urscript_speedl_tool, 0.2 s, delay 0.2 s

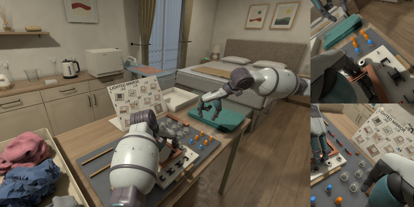R 292 425 732, 0 100 0, -89 0 45, 24, tips 21 27 153, 22 89 155, 9 54 93. L 60 546 579, 0 100 1, -72 1 -69, 119, tips 22 24 147, 30 -138 150, 6 -138 151. Base. Camera 599, 1 44 90, 100 -2 0

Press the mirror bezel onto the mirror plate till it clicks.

speedl(in_tool([0.000, 0.000, 0.000, 0.00, 0.00, 0.00]), a=5) # right
rq_move(202) # right
set_thumb([0.000, 0.000, 0.000]) # right
set_index([0.000, 0.000, 0.000]) # right
set_middle([0.000, 0.000, 0.000]) # right
speedl(in_tool([-0.002, 0.001, -0.005, 0.00, 0.00, 0.00]), a=5) # left
rq_move(0) # left
set_thumb([0.003, 0.017, -0.014]) # left
set_index([0.000, -0.022, -0.017]) # left
set_middle([0.000, -0.023, -0.019]) # left
set_base([0.000, 0.000, 0.00])
